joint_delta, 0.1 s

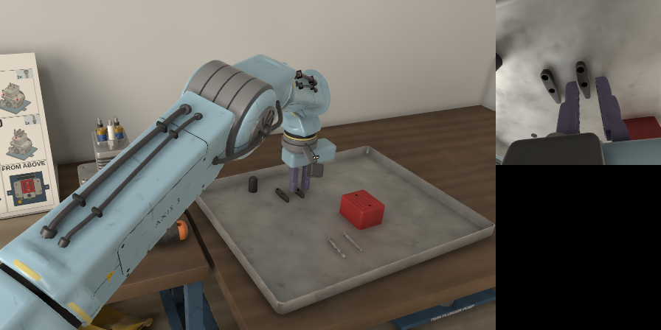R joints 56 67 16 46 -39 82 -72, 508 -539 25, 0 0 -100, 9 -100 0, 18. Torso joints 480. Base. Camera -201 -146 507, 81 -33 -48, -36 -93 3

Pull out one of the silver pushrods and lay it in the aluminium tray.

R494462500533503505511500
